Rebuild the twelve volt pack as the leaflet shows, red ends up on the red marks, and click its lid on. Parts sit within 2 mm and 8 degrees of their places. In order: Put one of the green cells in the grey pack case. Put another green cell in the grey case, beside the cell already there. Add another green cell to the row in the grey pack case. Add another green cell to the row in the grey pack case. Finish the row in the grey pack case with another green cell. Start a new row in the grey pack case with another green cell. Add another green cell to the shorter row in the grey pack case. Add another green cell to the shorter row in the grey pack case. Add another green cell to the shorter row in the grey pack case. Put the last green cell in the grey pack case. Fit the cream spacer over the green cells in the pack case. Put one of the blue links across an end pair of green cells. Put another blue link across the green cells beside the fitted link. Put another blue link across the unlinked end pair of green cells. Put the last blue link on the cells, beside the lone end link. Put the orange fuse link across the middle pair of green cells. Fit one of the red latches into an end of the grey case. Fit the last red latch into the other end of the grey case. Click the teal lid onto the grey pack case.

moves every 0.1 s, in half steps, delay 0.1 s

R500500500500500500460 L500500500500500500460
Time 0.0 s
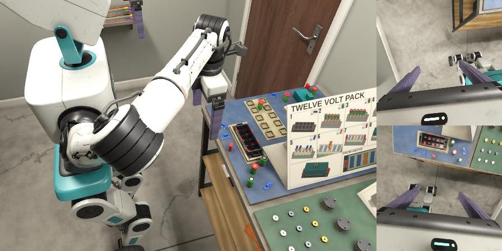C548 R514638377500600500530500405128e480578310 L448642515500600500530500405128e375588523

R500500500500500500460 L498514500500498500460
R500500500500500500460 L492536501500496500460
L483564503500494500460
R500500500500500500460 L479590507500492500460e477554521
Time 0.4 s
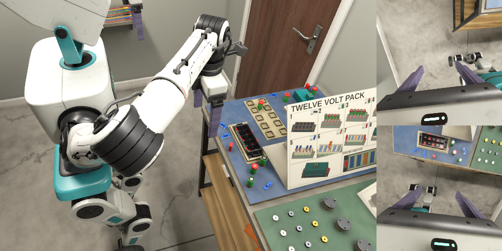C548 R514638377500600500530500405100e480578310 L447647515500600500532500405094e374590525

R500500500500500500460 L477610506500492500460e471556516
R500500500500500500461 L473618504500492500464e469542505
L471620502500490500500e473516494
L471622504502488500500
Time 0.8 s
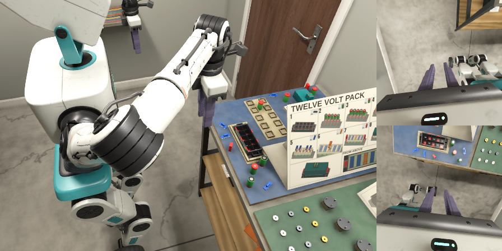C548 R514638377500600500530500405032e480579310 L442672516500600500538499408030e368602528

L471622506502490500500
L471622506500490500500
L471622506500488500500
L471622504500490500500
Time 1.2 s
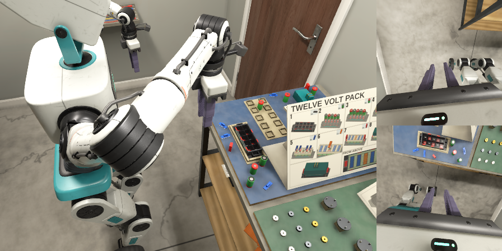C548 R514638377500600500530500405032e480578310 L436699518500600500546500411030e366602528

L471620502500490500500
L472620500502488500500
L472620498502488498500
L473622494500488498500
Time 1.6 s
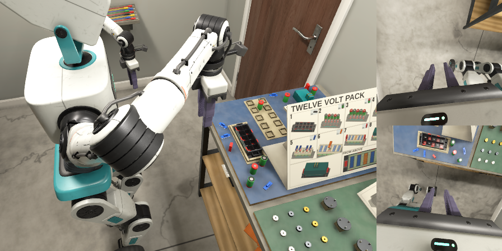C548 R514638377500600500530500405032e480578310 L429726518500600500553500415030e372609533

L473622492500488500500
L474620488502490500500
L474620482502490500500
L477620478502488500500
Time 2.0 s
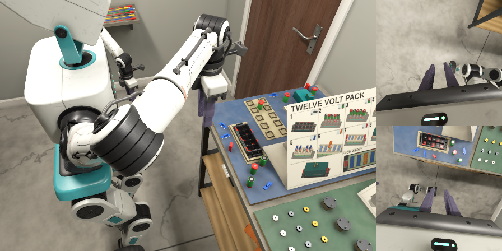C548 R514638377500600500530500405032e480578310 L423753515500600500560500420030e378627538

L477620476502488500500
L476618472500490498500
L477618468500490498500
L479616464500488500500
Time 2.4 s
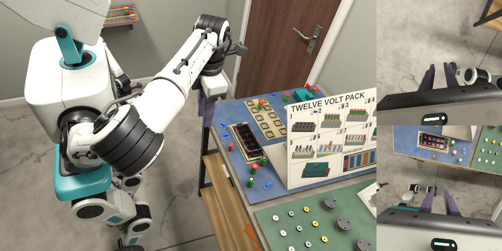C548 R514638377500600500530500405032e480578310 L418779510500600500567500425030e382649537

L480616460500488500500
L478614458502490500500
L479614456502490500500
L481614454500490500500
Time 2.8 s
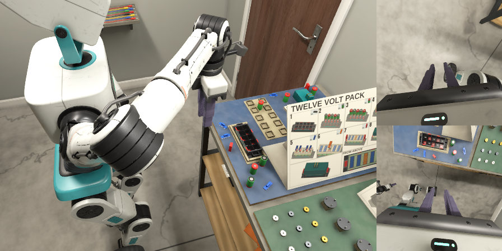C548 R514638377500600500530500405032e480578310 L413805501500600500573500431030e384671528

L480608456500490500500
L482598461502490500500
L485578469502492500500
L491556478502494500500
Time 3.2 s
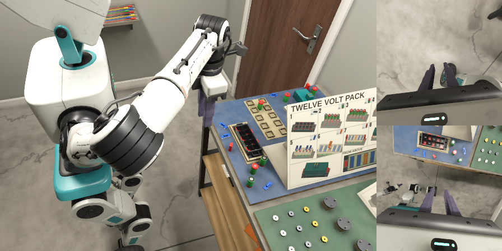C548 R514638377500600500530500405032e480578310 L409828492500600500578500437030e386690512

L496532489
hold
hold
hold
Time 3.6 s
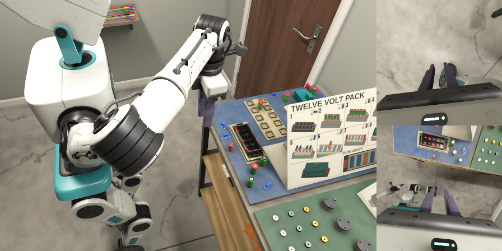C548 R514638377500600500530500405032e480578310 L408834489500600500579501439030e389695504

hold
R500500498
R503500494500502500500
R506498489500504498500
R509494481500508498500
R510492473502510498500e482500483
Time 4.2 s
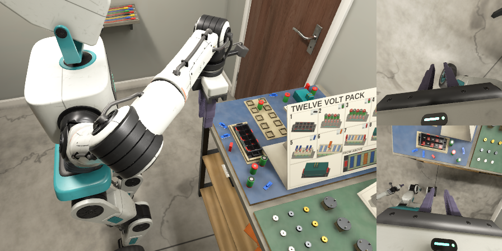C548 R515638376501600500529500404032e479579309 L408834490500600500579501439030e388695504

R513492468503512496500e477500478
R514492460503514496500e476504472
R515492454505516497500e473508467
R514492448507518497500e469512463
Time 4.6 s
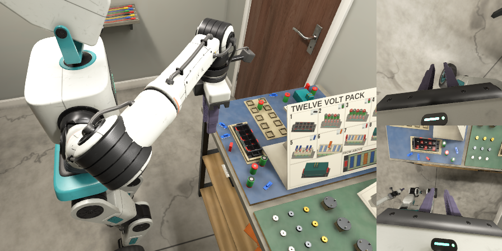C548 R517637368503600502520501402032e475579304 L408834490500600500579501439030e388695504

R513492441507520497500e468514461
R514494437507522497500e466518460
R512500437508522499500e464524458
R508504436512522500500e464530456
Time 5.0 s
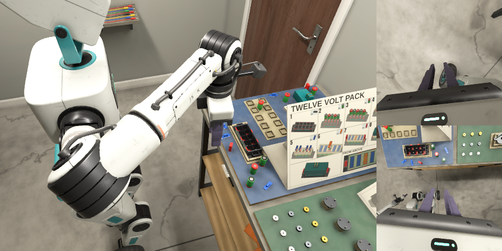C548 R520635356506600507505507400032e468583296 L408834490500600500579501438030e388695504

R506510436512522500500e465536454
R503516440514520502500e468544457
R500522445515518504500e472550459
R499528453517518507500e476554462
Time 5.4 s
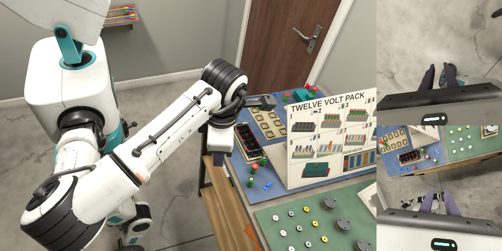C548 R521637342507598517489517402032e460591286 L408834490500600500579501438030e388695504

R498536463517516507500e481560465
R496542473517512507500e489564470
R496546487519506509500e498568475
R498548502519502511500e507566483
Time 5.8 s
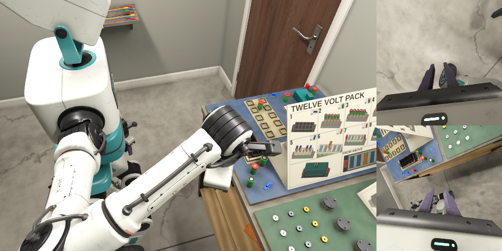C548 R520645334505595530477531408032e456605278 L408834490500600501579501439030e388695504

R498550514519500511500e518566491
R498548528517496511500e525566496
R500546540515492510500e534564501
R502544551513490510500e543564511
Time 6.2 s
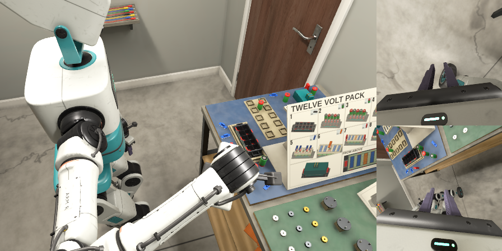C548 R520655337498590544474542413032e459620275 L408834490500600500579501439030e388695504

R505538559510490512500e552558518 Le500500500
R506532566508492511500e557546525
R510526577506492511500e568536533
R515524575502494512500e569524539
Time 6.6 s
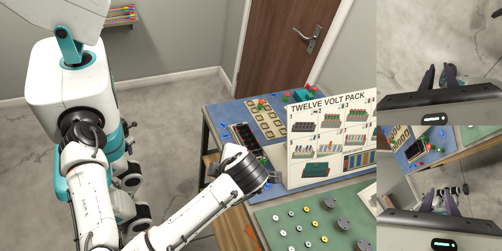C548 R521663349488585551477548415032e469632278 L408834490500600501579501439030e388695504

R517516570498498512500e566510543
R517512570493500509500e562500544
R518510566489502506500e558490545
R519506562485502506500e557480549
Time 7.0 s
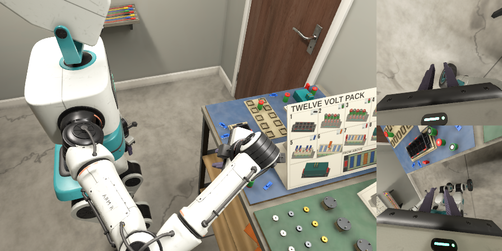C548 R525667365479584549475544414032e484635287 L408834490499600500579501439030e388695504

R520504556483502503500e553472551
R521502548482504499500e545462550 Le502500500
R520498540478506497500e535454546
R521494532477506494500e533456548
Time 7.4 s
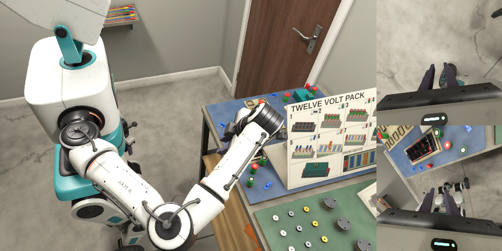C548 R529668377476589538472532409032e496629299 L408834490499600500579501439030e389695504

R524492526477508492500e525452544
R525492520479508491500e518446541
R524490514479510489500e513452536
R523486508480510487500e509454534
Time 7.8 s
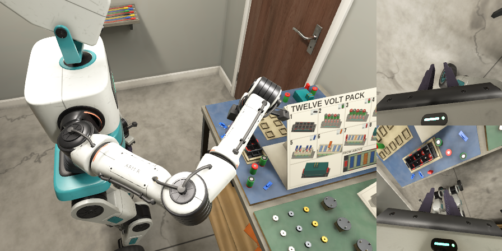C548 R535667383483596521468515407032e503616311 L408834490500600500579501438030e389695504

R524486502482510487500e505454531
R524484500483508489500e502458529
R522484499485508490500e500462526
R519486497487508490500e497466520
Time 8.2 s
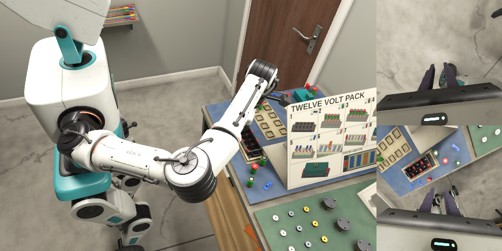C548 R540664384492599510463506407032e504609316 L408834490500600500579501438030e389695504

R515486496489506490500e498474516
R513488496491506493500e498480514
R510492498495504495500e498486510
R506496499496502497500
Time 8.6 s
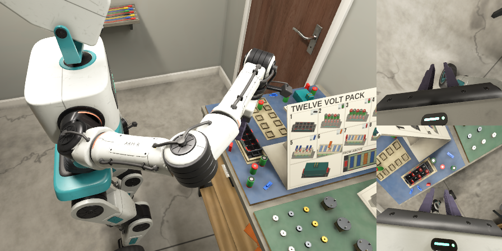C548 R543661383498600502458501409032e503603320 L408834490500600500579501439030e389695504

hold
hold
R512514500499500496500
R526530500499500494500
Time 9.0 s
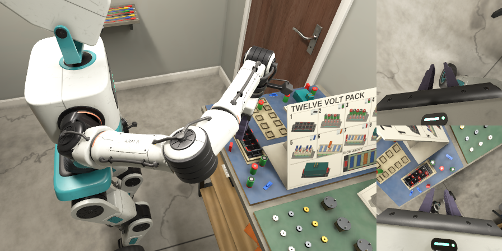C548 R545660383500600500457500410032e504602321 L408834490500600500579501439030e389695504

R545550499496498489500
R559566499492496485500
R569578499491496478500
R573580499492496474500e515522521
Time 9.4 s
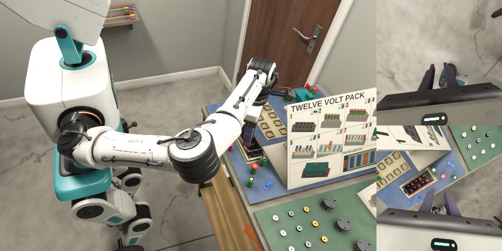C548 R553670382507600496458500409032e506606323 L408834490500600500579501439030e389695504

R569574501492496476500
R559564501493496483500
R544548501496498487500
R528530500499498492500
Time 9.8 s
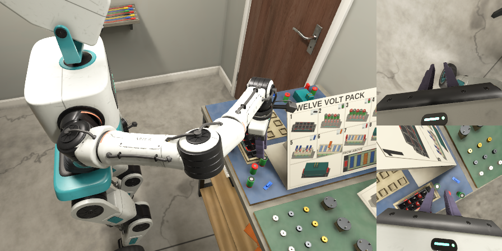C548 R568686382522597490461499408032e509611328 L408834490499600500579501439030e389695504

R514514500
hold
hold
hold
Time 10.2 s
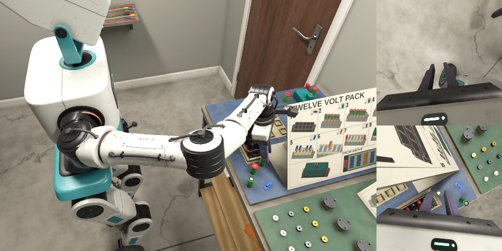C548 R572691382526596490462500408032e510613329 L408834490500600500579501439030e389695504

R500514502
R500528502
R500534502498500500500
R500528502
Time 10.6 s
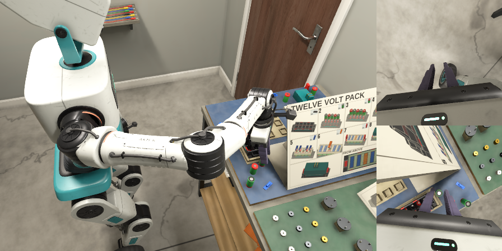C548 R572694382526596490462500408032e511615330 L408834490500600500579501439030e389695504

R500516500
R500504500
hold
R500500500500500500468
hold
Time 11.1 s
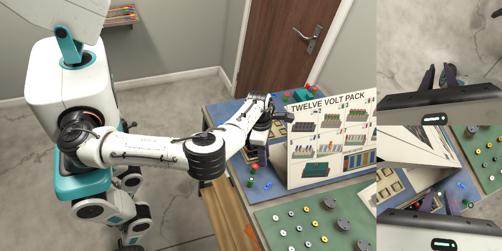C548 R571697383526596489462500408032e511617330 L408834490500600500579501439030e389695504

hold
hold
hold
hold
R500482500e496486499
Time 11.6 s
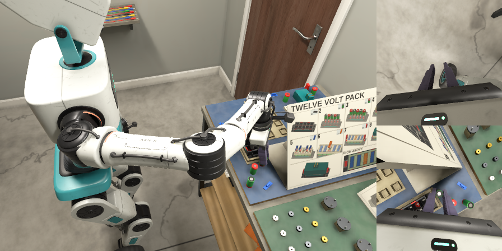C548 R572697383526596489462500408021e511617330 L408834490500600500579501439030e389695504

R500462500e494476499
R498444502
R497438504
R495442521
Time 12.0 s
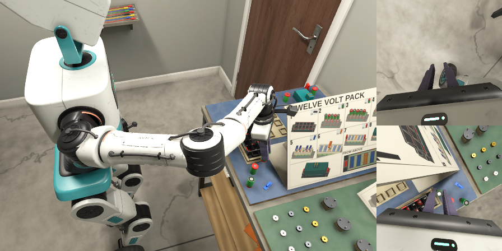C548 R571689383526596489462500408021e510613330 L408834490500600500579501439030e389695504

R489452545
R478474574
R473496595e507492574
R471508607e505498586
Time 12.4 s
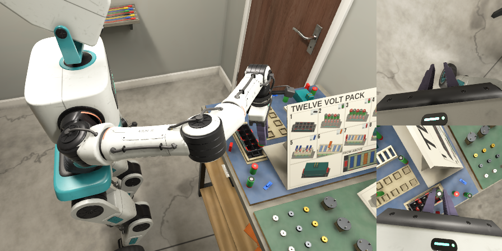C548 R568680395526596489462500408021e511609337 L408834490499600500579501439030e389695504

R471510607500500498500e501502585
R473514593e498508575
R478518577e494510562
R486522550
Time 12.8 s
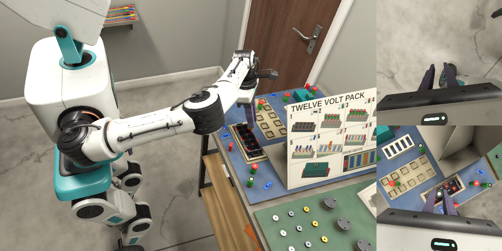C548 R563683416526596488461499408021e511609355 L408834490500600500579501439030e389695504

R492524525
R496514510
R499504504
hold
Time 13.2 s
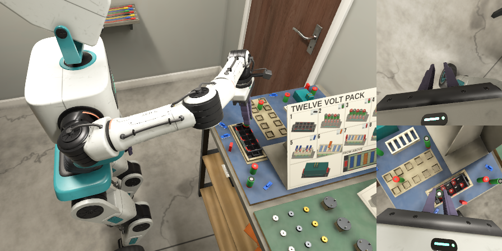C548 R561687421526596489461500408021e511612362 L408834490500600500579501439030e389695504

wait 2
R498502500
R498504502500500498500
R498508502
R500510502
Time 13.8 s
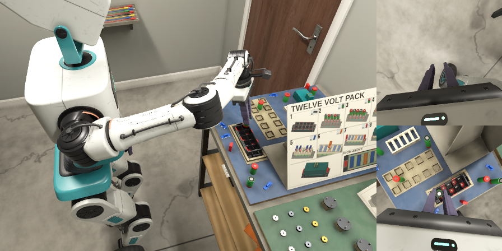C548 R561687422527596489461500408021e511612362 L408834490500600500579501439030e389695504

R500510500
R500510500
R498510500
R500510500
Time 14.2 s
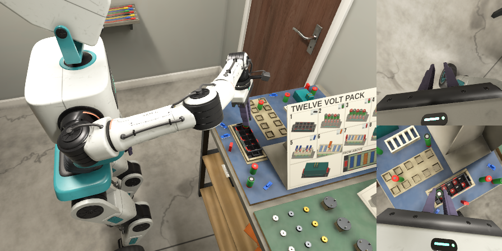C548 R561690422527596489461500408021e511613362 L408834490500600500579501439030e389695504

R500510500
R500510500
R500508500
R500510500
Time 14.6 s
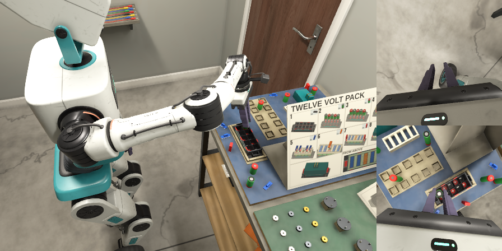C548 R561692422527596489461500408021e512614362 L408834490500600500579501439030e389695504

R500510500
R500510500
R500510500
R500510500
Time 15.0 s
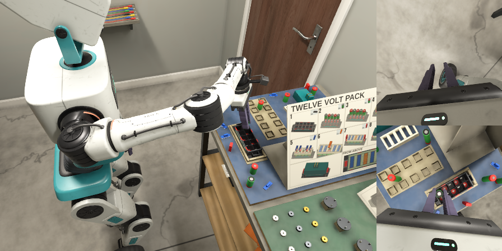C548 R561694422527596489461500408021e512615362 L408834490500600500579501439030e389695504

hold
hold
R500500500500500500510
R500500500500500500504
hold
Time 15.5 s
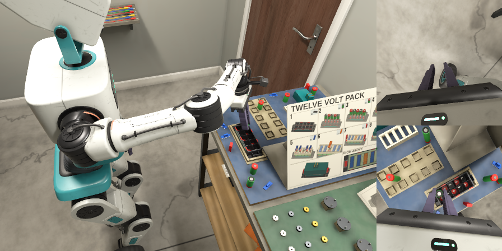C548 R561695422527596489461500408021e512616362 L408834490500600500579501439030e389695504

hold
hold
hold
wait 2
R500480500
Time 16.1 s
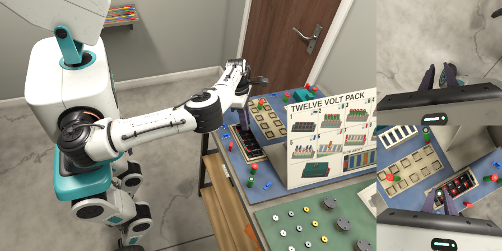C548 R561695422527596489461500408025e512616362 L408834490500600500579501439030e389695504

R493458503500498500500
R468448513501488504500
R438452523501474506500e494464485
R412468533503462509500e495468483
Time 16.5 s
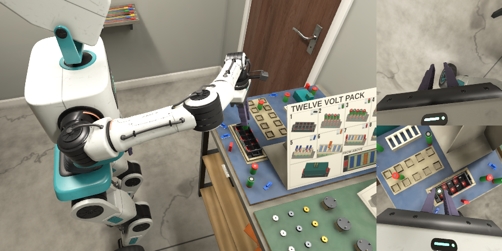C548 R558688423526596491465500406025e511613361 L408834490500600500579501439030e389695504

R395484540502452512500e496480487
R386494541500446516500
R386494541500442516500
R387496539497442518500
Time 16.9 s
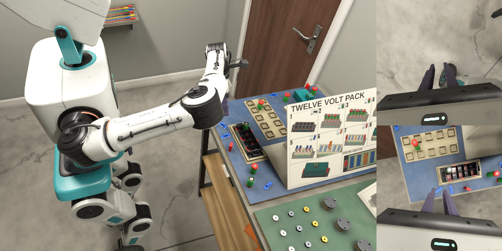C548 R537683432521598500499500400025e510607358 L408834490500600500579501439030e388695504

R387494539495442517500
R384494541494442515500e492498539
R387494537494446513500e489496547
R393494534494454511500e486498550
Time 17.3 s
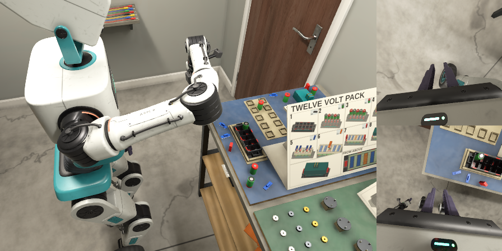C548 R512682441508600503542500409025e510608364 L408834490499600501579501439030e389695504

R406496530495464509500
R430496523495476505500
R453498515497486504500
R476498508
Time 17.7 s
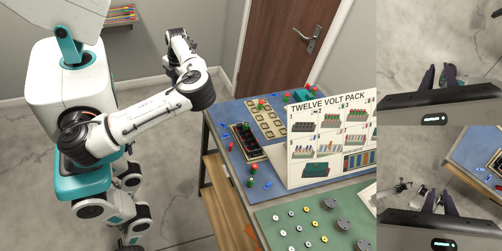C548 R491681448501600500566499425025e506608375 L408834490500600500579501438030e389695504

hold
hold
hold
B500500502
B500500507
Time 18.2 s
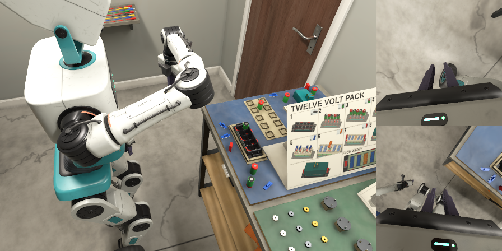C548 R489681449501600500567500426025e506608376 L408834490500600500579501439030e389695504

B500500515
B500500523
L498500500 B500500531
B500500538
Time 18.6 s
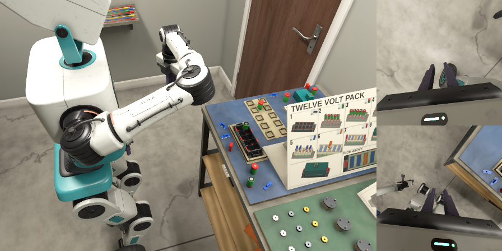C548 R487681452500600500570500429025e507608380 L405834490499600500581501442030e384695503

B500500545
R500500502500498500500 B500500552
B500500558
B500500564
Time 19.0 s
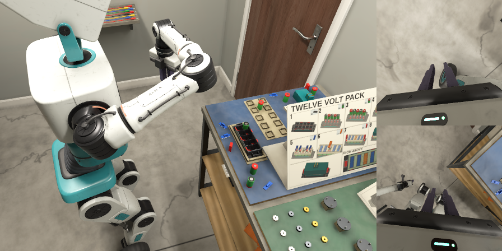C548 R480681462500600500580500439025e509608394 L393834488499600500588501453030e371695499

B500500568
B500500572
B500500576
R498500500 L498500500 B500500579
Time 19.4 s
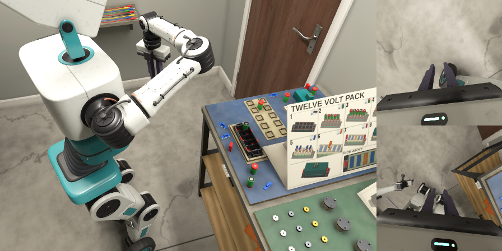C548 R466681476500600500590500457025e509608415 L376834484499600500596501472030e352695490

B500500581
L500500500500500498500 B500500582
B500500583
B500500583
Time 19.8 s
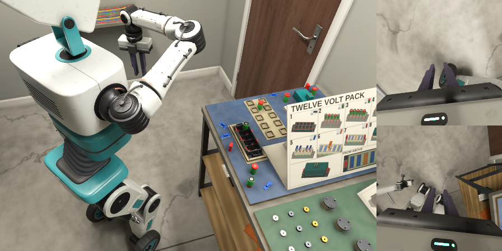C548 R446681488500600500598500480025e503608439 L357834474500600500600500497030e332695474

B500500581
B500500579
B500500577
B500500574
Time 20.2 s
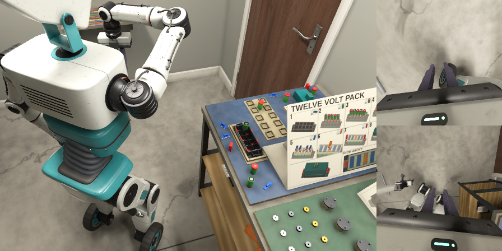C548 R423681495500600500600500505025e491608462 L340834459500600500598500521030e317695453

B500500570
B500500565
B500500559
R502500500 B500500553
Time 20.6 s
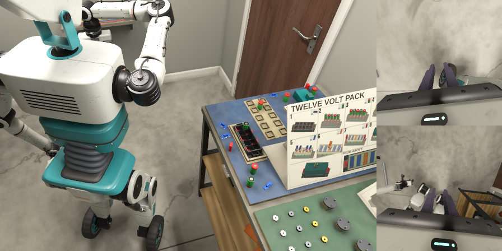C548 R403681497500600500596500526025e476608478 L330834444500600500591500542030e308695433

B500500547
B500500541
B500500533
B500500525
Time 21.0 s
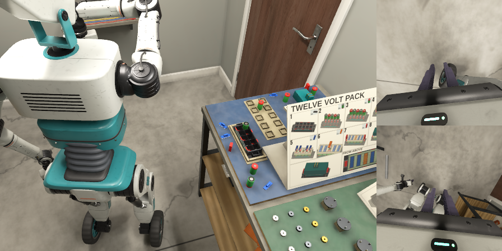C548 R390681495500600501591500540025e464608488 L325834432500600500584500555030e304695418

L502500502 B500500518
R502500500 B500500510
B501500502
B505500495
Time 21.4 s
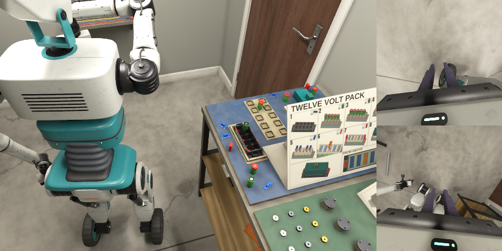C548 R384681494500600501589500546025e459608491 L323834427500600500580500559030e304695412

B510500489
B516500483
B522500477
R502500502500502500500 B528499472
